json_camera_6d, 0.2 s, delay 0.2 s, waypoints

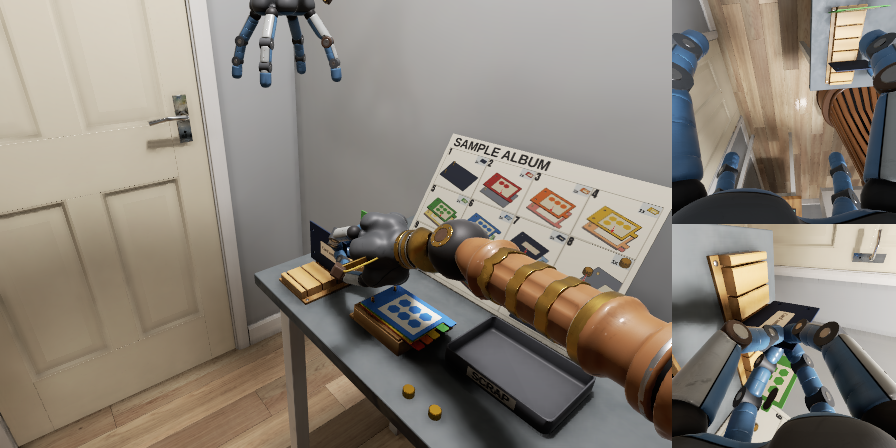R 15 47 790, -53 5 85, 40 -87 29, 3, tips 0 -11 178, 11 -1 178, -1 11 178, -11 0 178. L -107 -320 875, 0 90 44, 97 10 -21, 195, tips 0 110 179, 110 0 179, 0 -110 179, -110 0 179. Base. Camera 496, 0 -89 -45
{"right": {"position": [0.015, 0.047, 0.790], "rotation": [-0.751, -0.493, -0.440, 0.398, -0.869, 0.294], "gripper": 0.003, "thumb": [0.000, -0.011, 0.178], "index": [0.011, -0.001, 0.178], "middle": [-0.001, 0.011, 0.178], "ring": [-0.011, 0.000, 0.178]}, "left": {"position": [-0.107, -0.320, 0.875], "rotation": [0.231, -0.431, 0.872, 0.973, 0.102, -0.207], "gripper": 0.195, "thumb": [0.000, 0.110, 0.179], "index": [0.110, 0.000, 0.179], "middle": [0.000, -0.110, 0.179], "ring": [-0.110, 0.000, 0.179]}, "base": [0.000, 0.000, 0.000]}

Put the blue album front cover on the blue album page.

{"right": {"position": [0.042, 0.013, 0.738], "rotation": [-0.676, -0.613, -0.409, 0.472, -0.787, 0.398], "gripper": 0.000, "thumb": [0.000, 0.009, 0.164], "index": [-0.017, 0.001, 0.157], "middle": [0.000, -0.020, 0.154], "ring": [0.019, 0.000, 0.155]}, "left": {"position": [-0.107, -0.321, 0.875], "rotation": [0.233, -0.434, 0.870, 0.972, 0.107, -0.207], "gripper": 0.195, "thumb": [0.000, 0.110, 0.179], "index": [0.110, 0.000, 0.179], "middle": [0.000, -0.110, 0.179], "ring": [-0.110, 0.000, 0.179]}, "base": [0.000, 0.000, 0.000]}
